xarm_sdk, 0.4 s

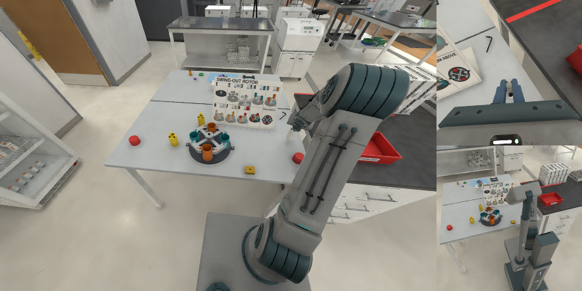R 653 -215 136, 59 -26 -76, -41 -91 0, 13. Base. Head 6 50. Camera 0 158 689, 64 7 -77, 11 -99 0
arm.set_servo_cartesian([652.8, -214.5, 136.1, 180.0, -40.3, -24.0])
arm.set_gripper_position(98)
base.move(0.0, 0.0, 0.0)
head.move(6.0, 49.9)

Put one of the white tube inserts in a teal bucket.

arm.set_servo_cartesian([620.5, -143.1, 161.5, 180.3, -40.1, -7.0])
arm.set_gripper_position(2)
